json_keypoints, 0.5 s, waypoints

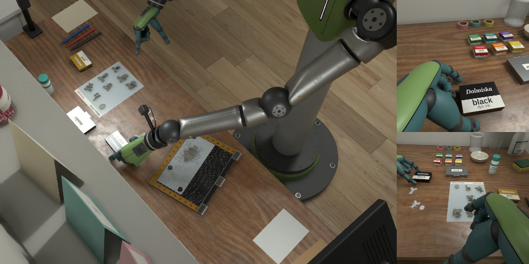R 586 -185 120, -6 55 -84, 100 8 -1, 69, tips 15 -12 123, 15 101 125, 6 44 74, -10 40 66, -22 39 59. L 785 115 17, 28 -53 -80, -89 -46 -1, 52, tips 15 -1 125, 15 -93 125, 6 -44 75, -10 -40 66, -21 -39 59. Camera 821 882 1479, -18 -45 -88, -94 33 2
{"right": {"points": [592.3, -250.2, 220.6, 541.2, -188.3, 120.9, 630.2, -181.1, 119.7], "thumb": [14.9, -11.9, 123.0], "index": [15.2, 100.9, 125.2], "middle": [6.2, 43.9, 74.1], "ring": [-9.9, 40.0, 66.2], "little": [-21.7, 39.3, 59.4]}, "left": {"points": [750.7, 178.8, 112.4, 752.7, 98.3, 16.4, 816.7, 131.3, 17.0], "thumb": [14.8, -1.0, 124.6], "index": [14.8, -92.6, 125.4], "middle": [6.1, -43.6, 74.7], "ring": [-9.6, -40.4, 66.1], "little": [-20.9, -39.2, 59.3]}}

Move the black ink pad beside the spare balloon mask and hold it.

{"right": {"points": [592.3, -250.2, 220.7, 541.0, -188.3, 121.0, 630.4, -181.1, 119.7], "thumb": [14.9, -12.2, 123.4], "index": [15.2, 105.4, 123.5], "middle": [6.2, 43.9, 74.0], "ring": [-9.5, 39.8, 66.7], "little": [-21.5, 39.4, 59.4]}, "left": {"points": [751.3, 178.7, 109.7, 753.5, 98.3, 13.8, 817.1, 131.2, 14.4], "thumb": [14.9, -1.0, 124.6], "index": [14.9, -92.7, 125.3], "middle": [6.1, -43.4, 74.3], "ring": [-9.5, -40.3, 66.0], "little": [-21.5, -39.1, 59.0]}}
